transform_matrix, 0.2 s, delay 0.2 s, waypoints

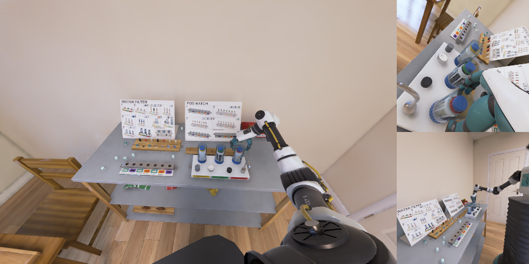R 467 -462 152, 0 0 -100, 48 88 0, 61, tips 15 9 125, 24 84 126, 6 85 126, -10 40 66, -21 39 59. Base. Head -22 40. Camera 69 -39 723, 71 -29 -64, -38 -93 0
matrix: -0.876 0.483 0.002 0.467 0.483 0.876 -0.002 -0.462 -0.003 -0.001 -1.000 0.152; gripper: 0.061; thumb: 0.015 0.009 0.125; index: 0.024 0.084 0.126; middle: 0.006 0.085 0.126; ring: -0.010 0.040 0.066; little: -0.021 0.039 0.059
base: 0.000 0.000 0.000
head: -0.386 0.698

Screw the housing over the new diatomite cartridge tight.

matrix: -0.999 0.042 0.002 0.469 0.042 0.999 -0.001 -0.460 -0.002 -0.001 -1.000 0.152; gripper: 0.060
head: -0.387 0.698
